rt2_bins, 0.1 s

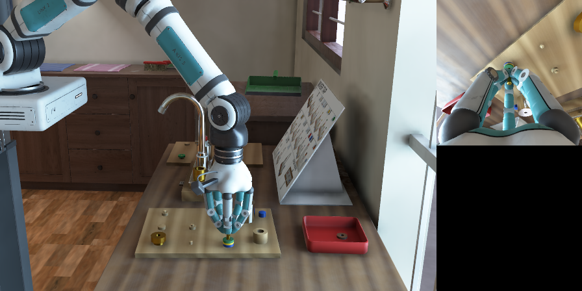R 615 -247 860, 0 0 -100, -3 100 0, 4, tips 0 -9 147, 9 -3 148, 6 8 148, -7 9 147, -10 -3 148. Base. Camera 678 -1242 1352, -8 95 -30, 100 8 0

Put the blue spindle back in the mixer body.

0 128 129 135 128 128 128 255 128 127 129 129 128 129 129 129 128 128 129 129 127 128 129 128 128 128
